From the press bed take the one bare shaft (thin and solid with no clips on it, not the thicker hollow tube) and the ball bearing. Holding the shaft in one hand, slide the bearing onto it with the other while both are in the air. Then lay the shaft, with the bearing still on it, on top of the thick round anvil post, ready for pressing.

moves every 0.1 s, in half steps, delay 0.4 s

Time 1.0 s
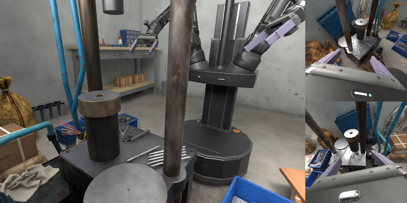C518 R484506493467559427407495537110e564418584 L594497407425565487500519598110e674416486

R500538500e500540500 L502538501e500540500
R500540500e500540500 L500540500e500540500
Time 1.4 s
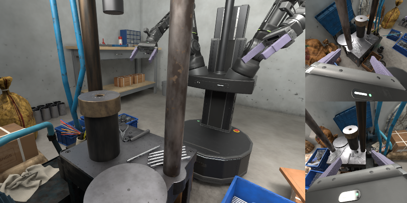C518 R484518493467559426407495537110e563430584 L594508407425565487500519598110e674428486

R501538503e502540501 L502538501e500540500
R499538502e500540500 L500538500e500540500
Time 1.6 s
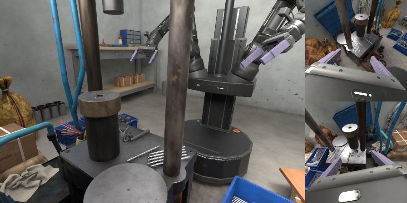C518 R484522493467559426407495537110e563434584 L594513407425565487500519598110e674432486

R500538500e500540500 L500538500e500540500
R500538500e501540498 L500538500e499540502
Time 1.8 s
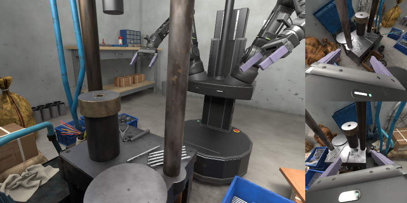C518 R484526493467559427407495538110e563437584 L594516407425565487500519598110e674435486

R500530500e507540499 L500530500e502540505
R500518500e512532499 L500518500e502532505
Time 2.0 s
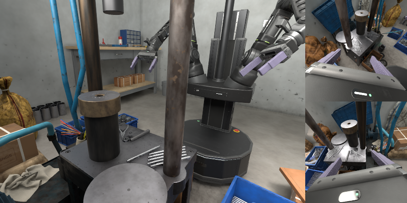C518 R484531493467559426407495538110e563443584 L594522407425565487500519598110e674441486

hold
hold
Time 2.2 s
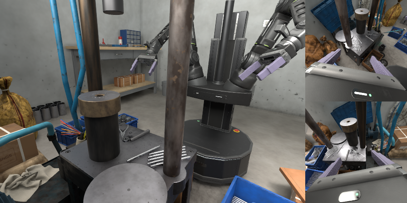C518 R484536493467559426407495537110e563448584 L594526407425565487500519598110e674446486

hold
hold
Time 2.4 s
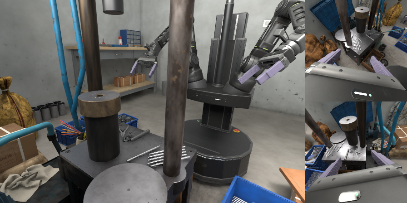C518 R484538493467559426407495537110e564450584 L594528407425565487500519598110e674448486

hold
R502508477501504498460
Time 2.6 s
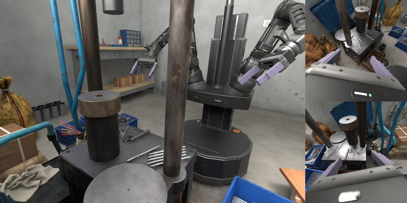C518 R484538493467559426407495537110e565452583 L594529407425565487500519598110e674450487

R502516452503508497460
R501518448504508495460
R501514454502508496500
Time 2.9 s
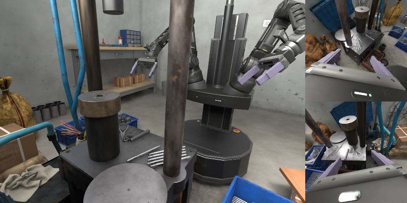C518 R484538493467559426407495538110e565452583 L594529407425565487500519598110e674450486

R501512454501508498460
R501512454503508497460
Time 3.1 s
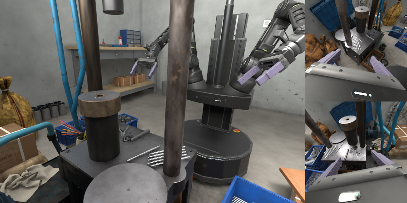C518 R484539489466560428408496539110e561451582 L594529407425565487500519598110e674450486

R505516460504506495460e453508492
R507514470503504497460e449518510
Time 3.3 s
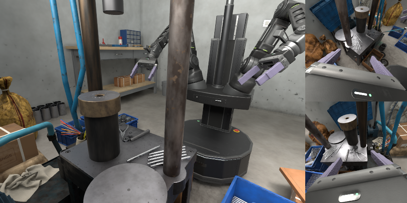C518 R484541484465562430409497542098e556451580 L594529407425565487500519598110e674450486

R504510476501504498460e457518509 L501500503
R503508475500504500500e468510494
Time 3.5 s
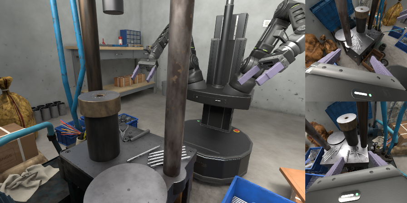C518 R484542480464562431410497544084e554451579 L594529407425565487500519598110e674450486

R503506475500504500500
R504506477501504498500
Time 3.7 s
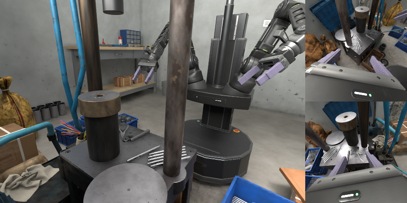C518 R484545474463565433412498547062e546453578 L594529407425565487500519598110e674450486

R504508477
R504508477501502498500
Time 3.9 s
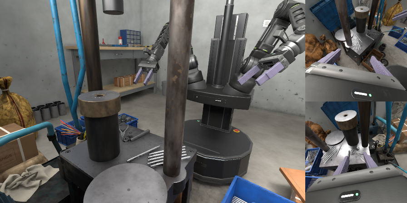C518 R484546473463565434412498548048e544454579 L594529407425565487500519598110e674450487

R505508478501504498500
R505510478503504499500
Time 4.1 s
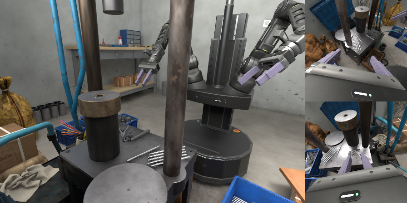C518 R484547470462565435413498549030e541454577 L594529407425565487500519598110e674450487

R506514468503506499500
R509526445503510497500
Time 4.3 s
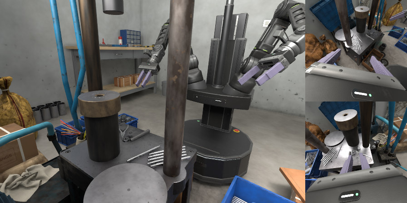C518 R485548467461566435414498550026e540454573 L594529407425565487500519598110e674450487

R516538426503512497500
R523552414502514495500
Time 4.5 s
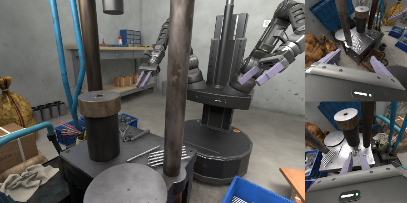C518 R485549465461566436414499551026e540453570 L594529407425565487500519598110e674450487

R530560408503516493500
R537568407505518494500
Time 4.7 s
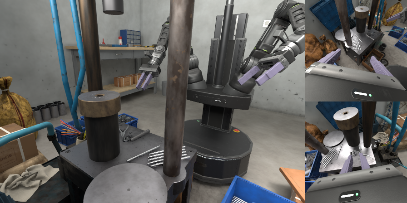C518 R486550461460567438415499553026e540451563 L594529407425565487500519598110e674450487

R542570407504516495500
R544574412503516497500
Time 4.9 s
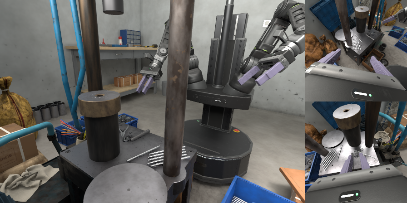C518 R488556450457569442418499558026e544450540 L594529407425565487500519598110e674450487

R547576416502516495500
R539562432502512496500
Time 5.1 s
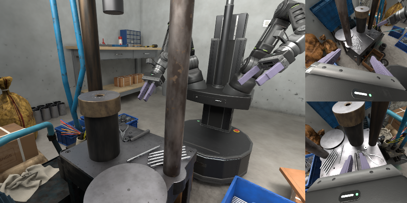C518 R490561443456571444421500562026e546451532 L594529407425565487500519598110e674450487

R530544452501508498500
R523534464501506498500
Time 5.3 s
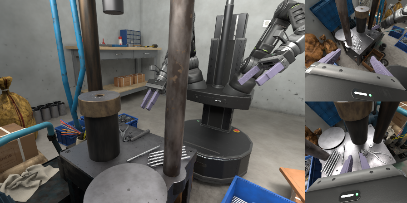C518 R494569432454573449425500566026e552456516 L594529407425565487500519598110e674450487

R521528463501506498500e629608448 L499498502
R520524461500506500500e600604464
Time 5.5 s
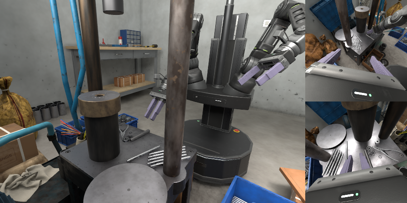C518 R499578423453574453429500571026e562464502 L594529407425565487500519598110e674450487

R519526467500506500500e558584478
R512522477e531560485
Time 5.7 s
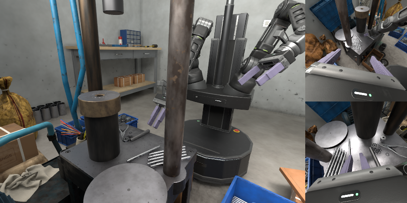C518 R503585416452575455432500573026e579477491 L594529407425565487500519598110e674450487

R507510490e511524494
Re501504498
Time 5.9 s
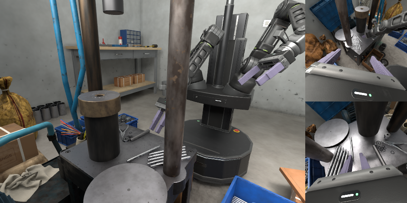C518 R505587413451576456433500575026e587484488 L594529407425565487500519598110e674450487

hold
hold
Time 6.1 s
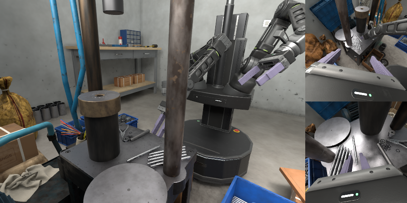C518 R507591408450576458435500576026e595496485 L594529407425565488500519598110e674450487

hold
hold
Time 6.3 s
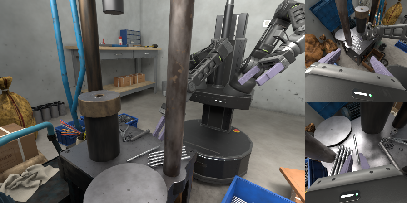C518 R508592407450576458435500576026e596497485 L594529407425565488500519598110e674450487

R498496504
hold
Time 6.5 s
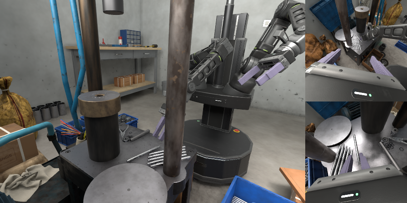C518 R508592408450576458435500576026e596497485 L594529407425565488500519598110e674450487

hold
hold
R484512491500502500492
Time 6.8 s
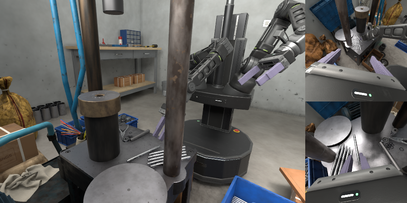C518 R508592408450576458435500576026e596497485 L594529407425565488500519598110e674450487

R469526482
R459534475
R459534473
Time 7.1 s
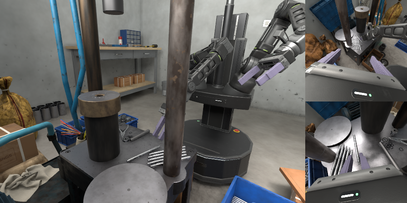C518 R508591408450576458435500576026e595496485 L594529407425565488500519598110e674450487

R471530481500502500500
R484522491
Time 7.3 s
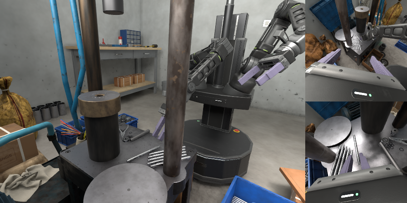C518 R506592407450576458436500577026e595498484 L594529407425565488500519598110e674450487

R493518497498500499500
R498516499
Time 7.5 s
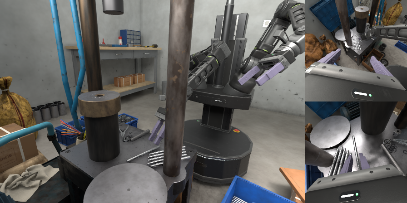C518 R502596404450576459436500577023e591503481 L594529407425565487500519598110e674450487

R500508500
hold
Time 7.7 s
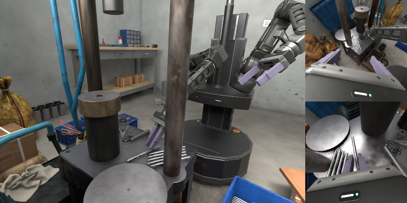C518 R498600402449576459437499577018e587507479 L594529407425565487500519598110e674450487

hold
R499500502500500500482
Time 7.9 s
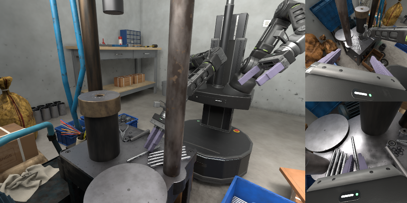C518 R497603401450576459437500578018e586509478 L594529407425565487500519598110e674450487

hold
hold
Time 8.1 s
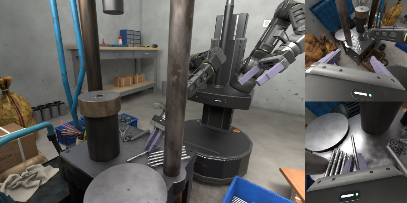C518 R497604401450576459437500578018e585509478 L594529407425565488500519598110e674450487

hold
hold
